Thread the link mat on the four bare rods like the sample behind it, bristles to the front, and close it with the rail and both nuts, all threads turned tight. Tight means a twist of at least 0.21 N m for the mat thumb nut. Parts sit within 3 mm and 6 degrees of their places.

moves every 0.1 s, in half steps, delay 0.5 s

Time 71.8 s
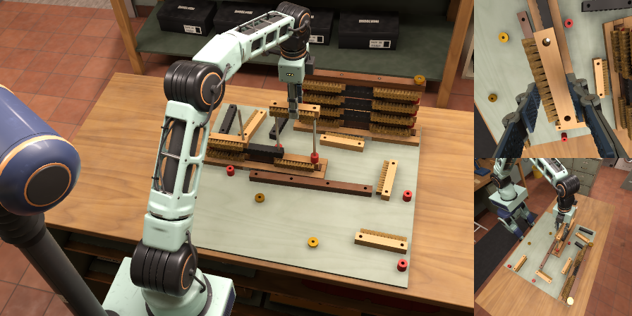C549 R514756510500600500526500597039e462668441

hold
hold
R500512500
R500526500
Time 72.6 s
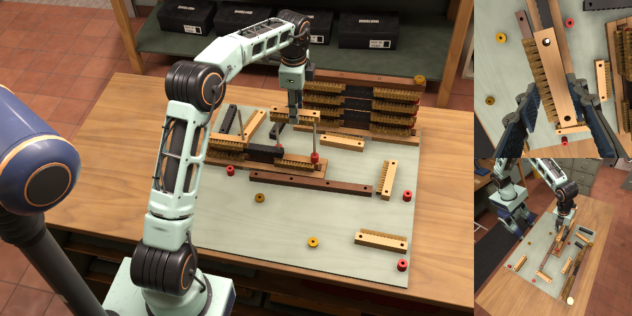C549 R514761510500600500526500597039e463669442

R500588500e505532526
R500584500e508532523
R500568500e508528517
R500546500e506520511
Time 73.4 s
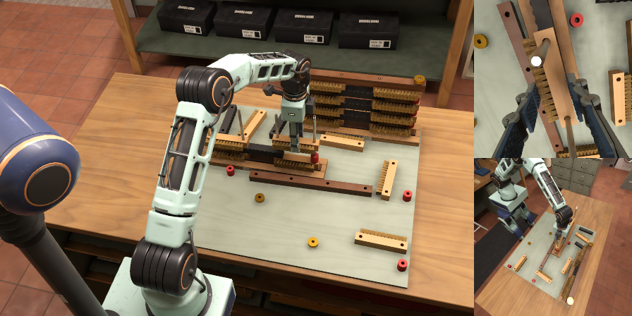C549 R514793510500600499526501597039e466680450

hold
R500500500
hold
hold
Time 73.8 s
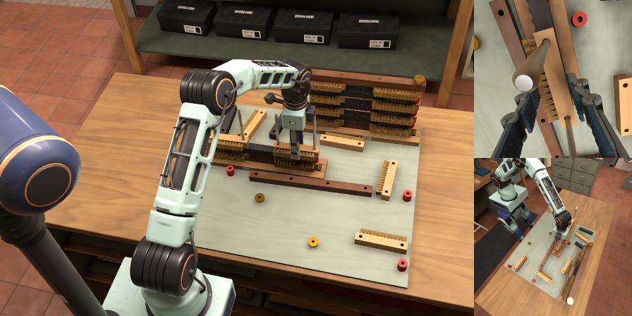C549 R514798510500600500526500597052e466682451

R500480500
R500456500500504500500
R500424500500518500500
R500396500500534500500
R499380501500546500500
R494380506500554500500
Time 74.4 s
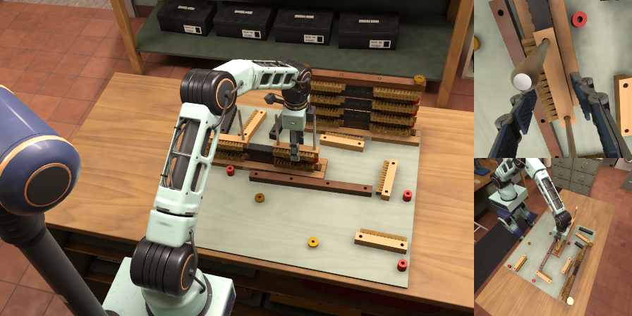C549 R514796510500600500526500597052e466681451

R483388522499562501500
R468408545499566501486
R450454571499568499500
R438508585500570500500e471558556
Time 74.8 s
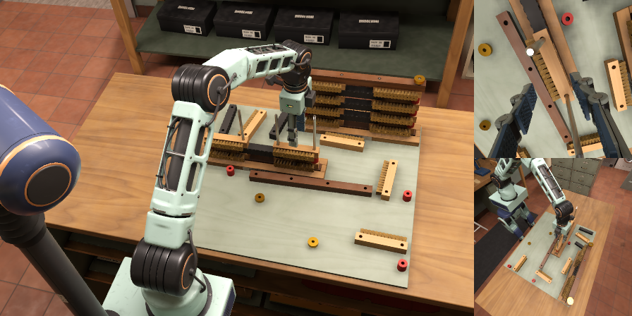C549 R514775510500600501547500588052e462673445

R448562576499570501500e475570558
R464600552500568500500
R483620525500566500500
R494624508500562500500
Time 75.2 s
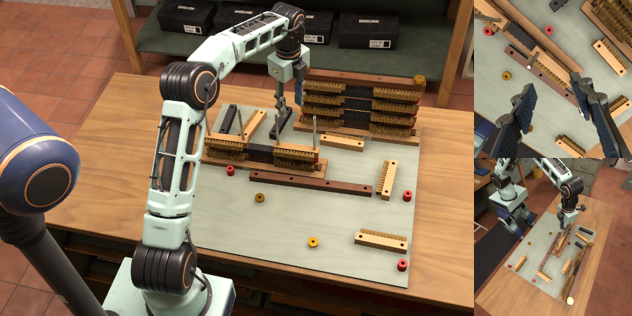C549 R508756519500600501583499556042e457673447

R500624503503556500500
R501616501503548500500
R500584500501534499500
R500554500500520500500
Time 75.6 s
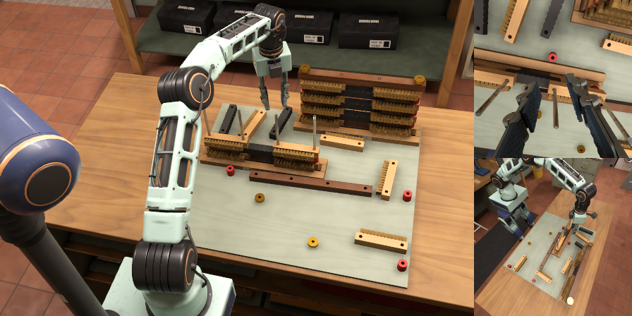C549 R500774531500600500600500508038e453687458

R500526500
hold
hold
hold
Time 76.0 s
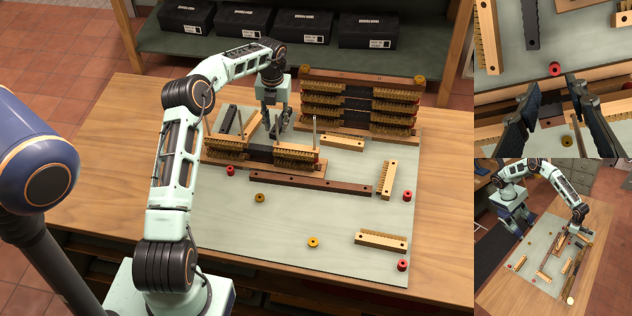C549 R500798531500600500596500472038e452697463

hold
R501520499
R504542499
R504560499
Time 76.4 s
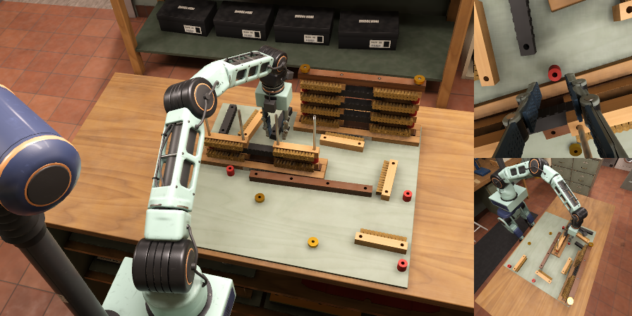C549 R500801531500600500595500469038e453699463

R503564500e498540513
R500552500501500499500e496530510
R499530501
R501510499
R501504499
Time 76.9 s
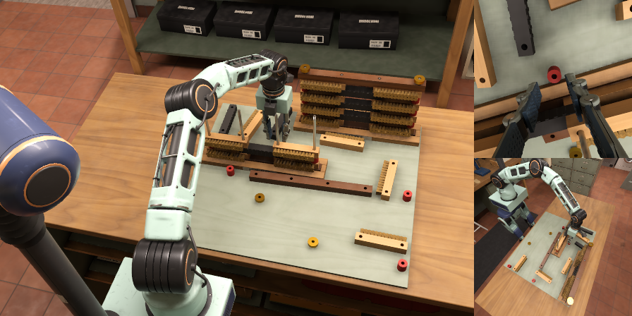C549 R500807531500600500595500469038e454703465

hold
hold
R500498500500500500462
hold
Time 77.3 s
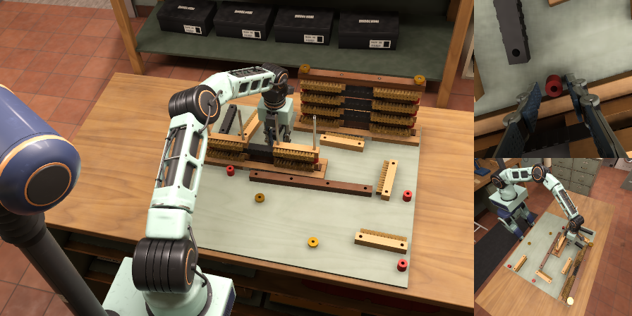C549 R500817531500600500595500469038e454707466

R500500500
hold
hold
hold
R500498500
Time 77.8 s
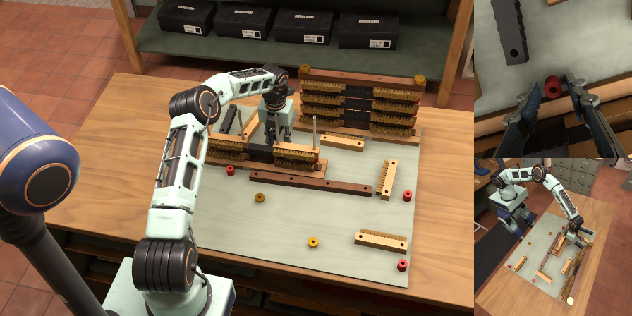C549 R500817531500600500595500469037e454707466

R500482500
R501460499500502500500
R506428494500516500500
R513402487500532500500
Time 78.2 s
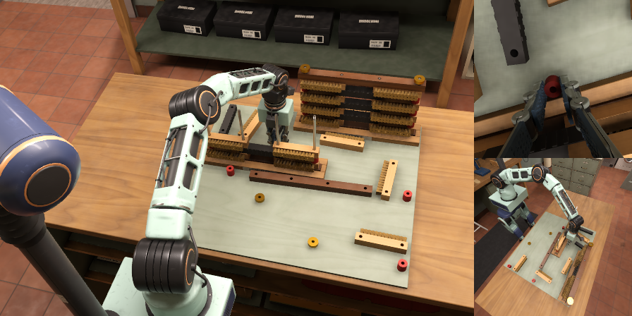C549 R500817531500600500595500469021e454707466

R521386482499546501500
R526386478499554501500
R530384476500560500500e493452479
R529388475499562499500
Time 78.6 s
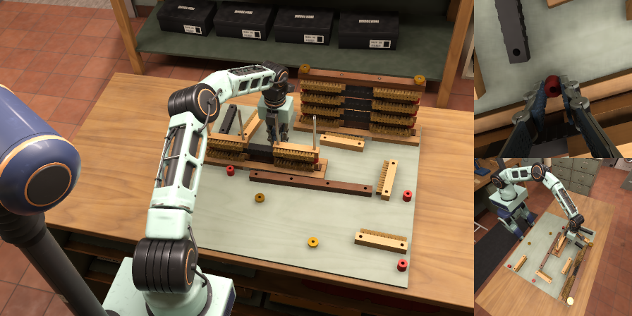C549 R501811530500600500594500467021e453702465

R529388475497564500500
R531388472499566501500
R544394462499564501500
R553412454500560500500
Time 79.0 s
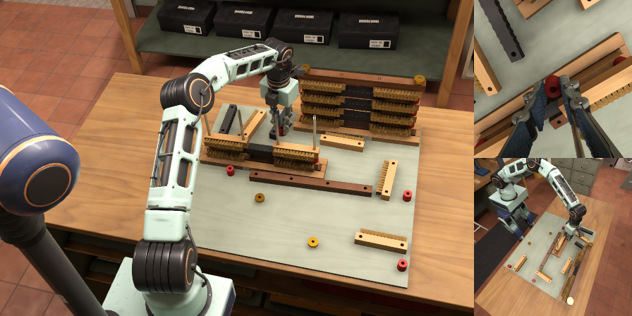C549 R505786526500600501576501436021e452689459

R569448442500556500500
R574482436499546501500e528494489
R564502449499532501500
R540510469500518500500
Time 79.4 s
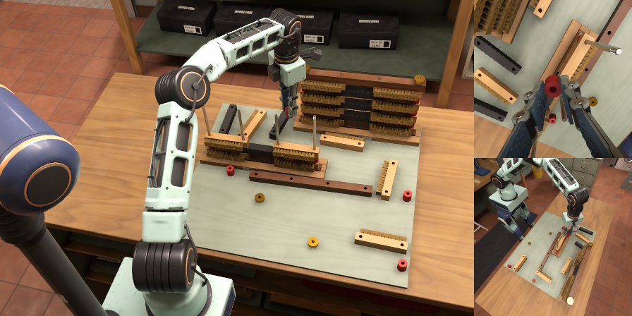C549 R512761520500600500537500407021e453681454

R517508483
hold
R500500500499500499500
hold
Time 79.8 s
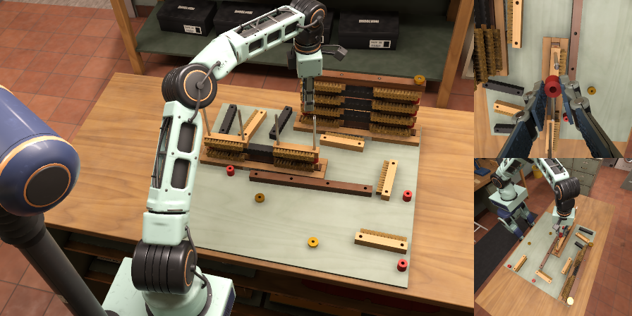C549 R527752507500600500499500400021e459679451

hold
R491500508
R484500518
R483502520499500499500
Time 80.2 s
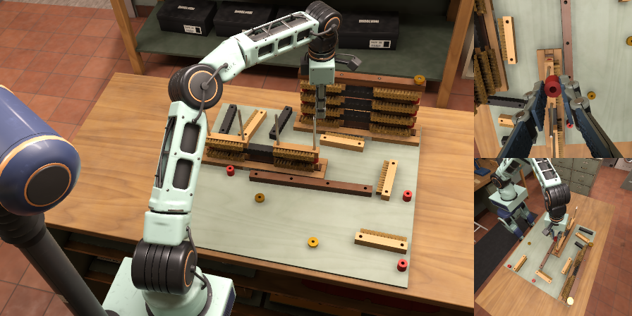C549 R530753504500600500494500400021e460678451

R484506515
R491510508
R499516501
R501520501
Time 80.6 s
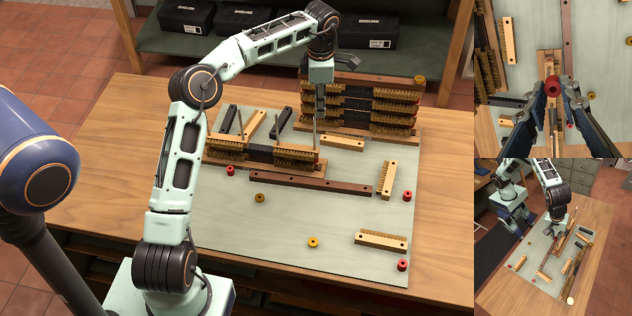C549 R529753506500600500494500400021e459679451

R500520500
R500518500
R500518500
hold
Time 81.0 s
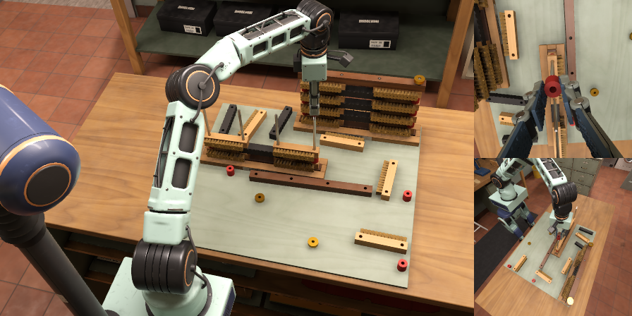C549 R527754508501600499494499400021e458680452

hold
hold
R500500500
hold
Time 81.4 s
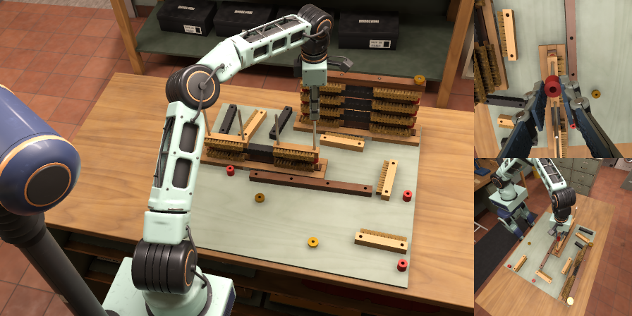C549 R527759508500600499494499400021e458681453

R500508500
R500520500
R500542500
R500568500
R500586500501498499500e493528518
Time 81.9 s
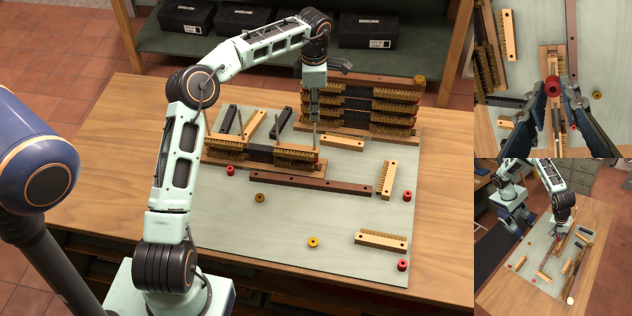C549 R527760508500600499494499400021e458681453

R500594500
R500584500
R500568500
R500548500
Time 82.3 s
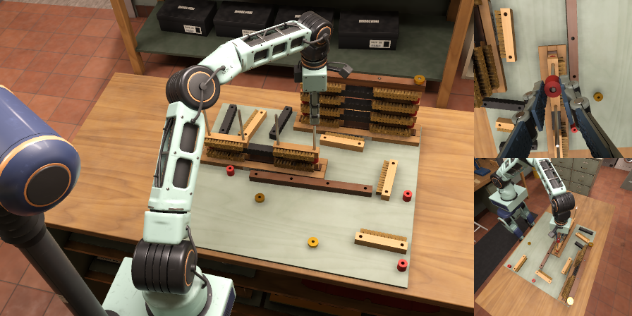C549 R527766508500600499494499400021e458684455

R500528500
R500512500500500500513
hold
hold
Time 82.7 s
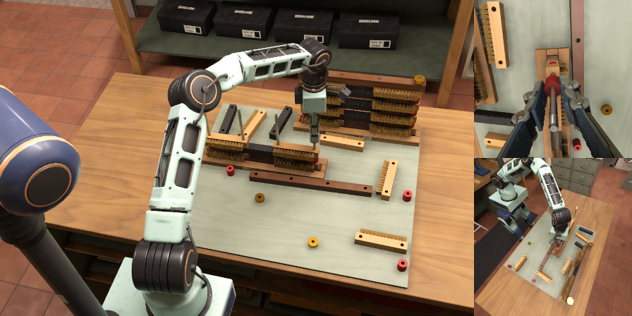C549 R527785508501600500495500400021e458690459

R500500500
hold
hold
R500482500
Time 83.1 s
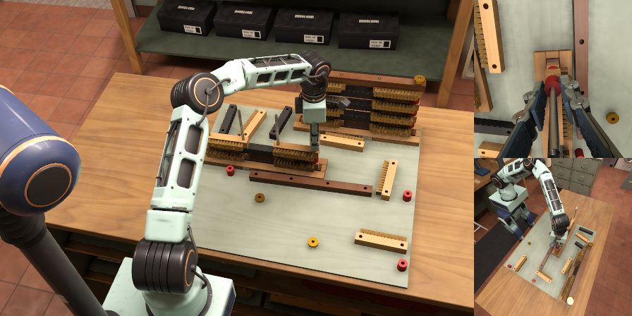C549 R527791508501600500495500400028e458692459

R500458500
R500424500
R500396500
R499380501e493462479
R494380503e496468482
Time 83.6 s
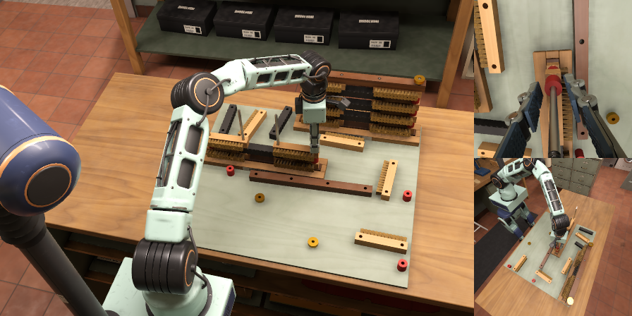C549 R527791508501600500495500400034e458691459

R476392518e495476486
R456408535500496500500
R430452554499484499500
R414498567500470497503
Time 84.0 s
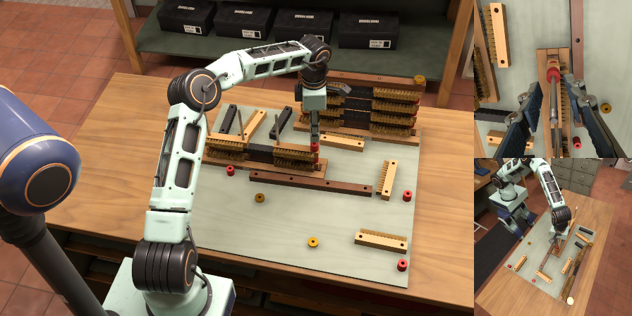C549 R527772508501600500495500400034e457683455

R409534572500458497500
R411550570500454494500
R414562567503448494500
R420570564503446494500e459530521
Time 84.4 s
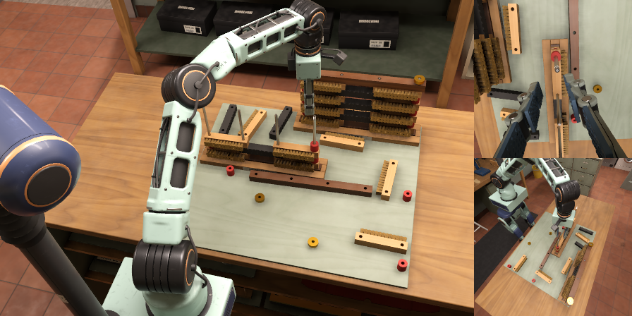C549 R520750514502600500498500400034e454679453

R424574560503444494500e462536521
R426576558504444496500e469534519
R426576558506444497500e473536518
R424576560506444497500
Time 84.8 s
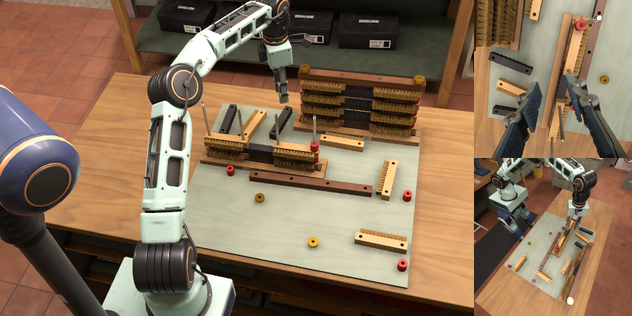C549 R498760531505600502534500406037e445684457

R426576561506446497500
R426574561506450497500
R426576558506454497500
R431570556507462499500
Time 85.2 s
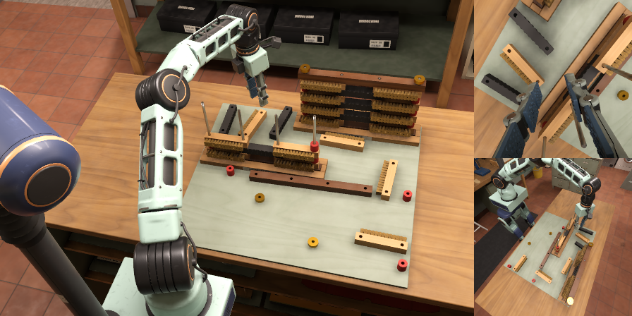C549 R484774543507600506566500425037e438692462

R449552542506474500500
R467532526503486500500
R487514513501494501500
R496504504501498501500
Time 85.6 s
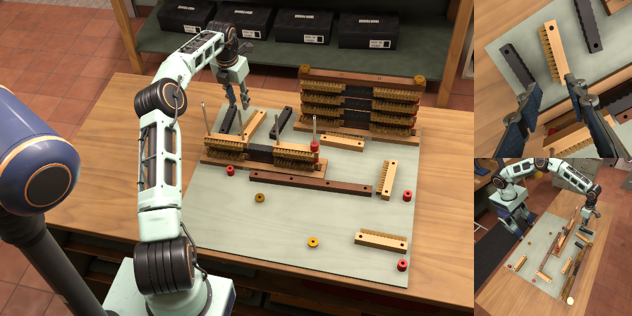C549 R468791556506599511590499457037e435705466

hold
hold
hold
R503520500
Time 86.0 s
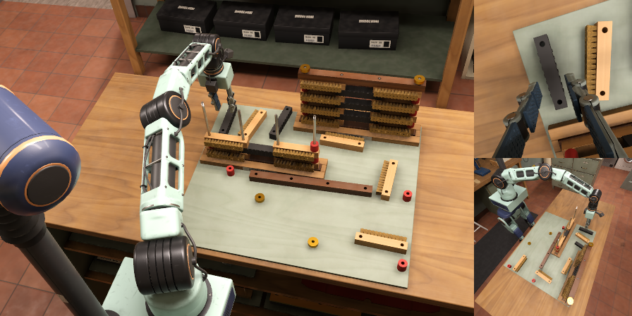C549 R457801564505599515596500473037e436715469

R506542500500498500500
R506560500
R504562501
R501548501
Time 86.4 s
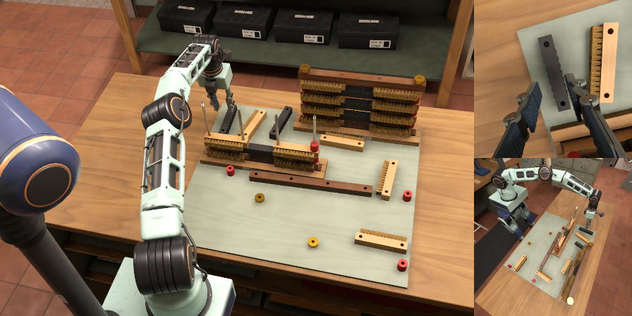C549 R457801564504599515596500473037e436715469

R500530500
R500512500
hold
R500500500
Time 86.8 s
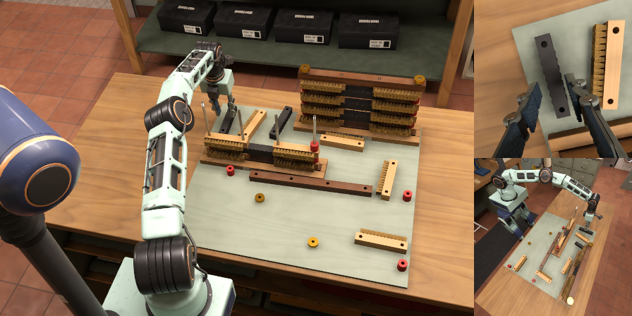C549 R458811564504599515597500474037e437722470

hold
R499500501500500500463
hold
hold
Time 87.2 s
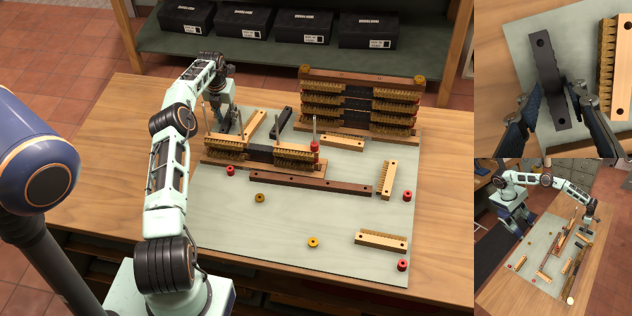C549 R458816564504599515597500474037e437724470

hold
hold
hold
R500496500
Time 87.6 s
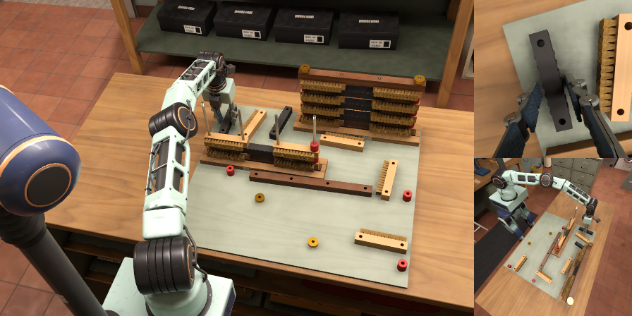C549 R458816564504599515597500474030e438725470

R501480499
R503456497500504500500
R509422483500520500500
R517398466500538500500e461404480
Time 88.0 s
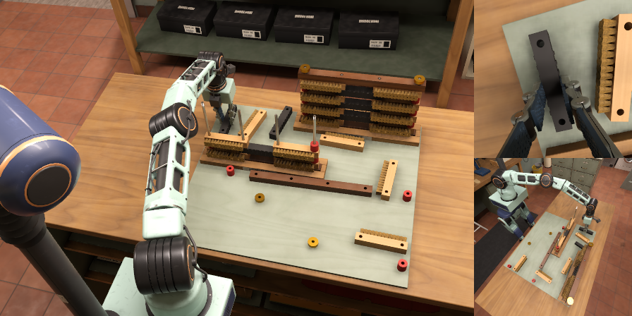C549 R458816564504599515597500474023e438725470

R526386449500554500500
R532388441499564499500
R535392435497570500500
R535396433497574500500
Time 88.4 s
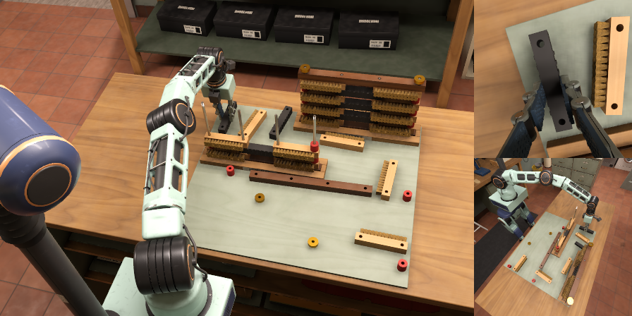C549 R459807563505599515595500468023e435716469

R536394434499578499500
R536394434499578499500
R539398428497576500500e488456470
R543410421497572500500e488460470
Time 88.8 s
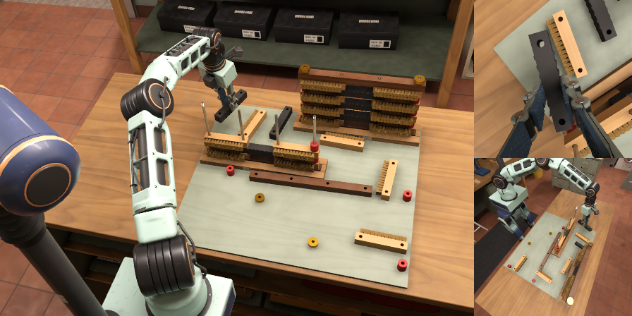C549 R466781549511599511566501425023e427695462

R546446410499566501500
R548484406497556500500
R541508427499538499500
R526516452499522499500
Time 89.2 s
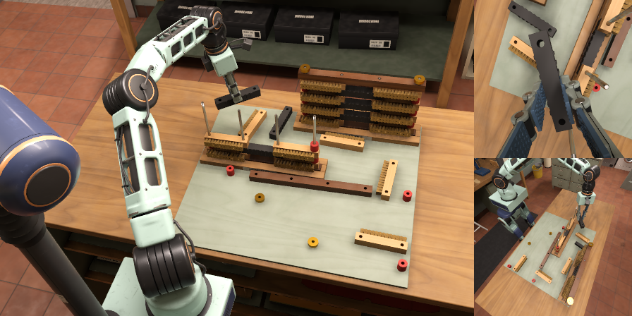C549 R473761536515599504522501403023e423682454

R512514478499510499500
hold
R500500500
hold
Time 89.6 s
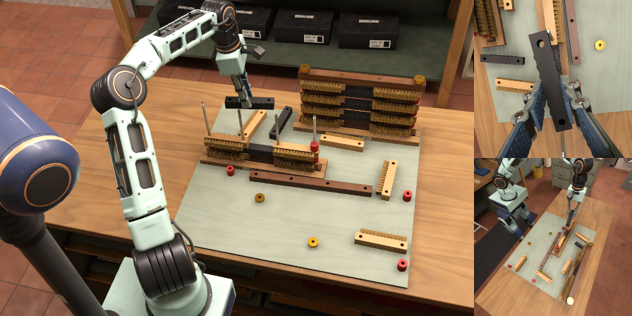C549 R482755518515599498482501402023e421674447

hold
hold
R504500513499504501500
R507500524499506501500
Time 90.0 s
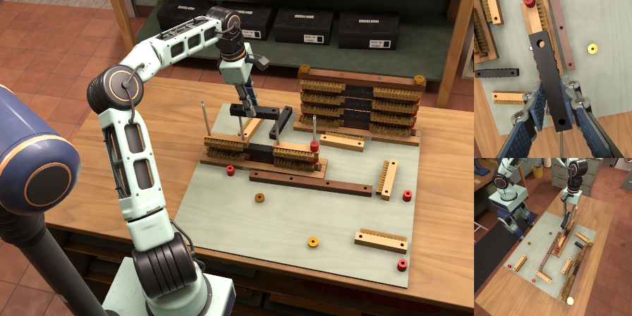C549 R484756515515599497477501403023e420673447

R505502526500504500500
R504504518
R501508510
R501512504
R501516501
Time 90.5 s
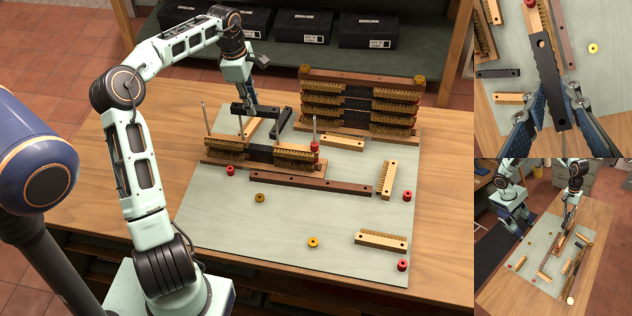C549 R485756517515599496475500403023e422676449

R500514500
R500510500
hold
hold
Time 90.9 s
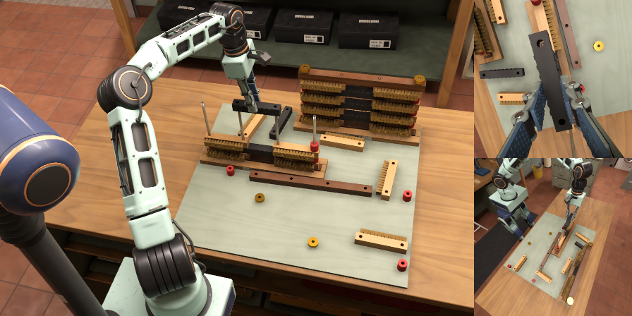C549 R485758520515599496474500403023e423678451

hold
R500512500
R500530500
R500554500
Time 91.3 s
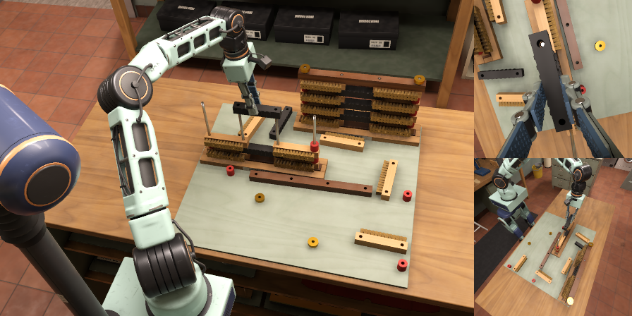C549 R485761520515599496474500403023e423679452

R499574501e491530517
R500588500e493536521
R500590500e495536521
R500572500e497528517
R499554499e498522513
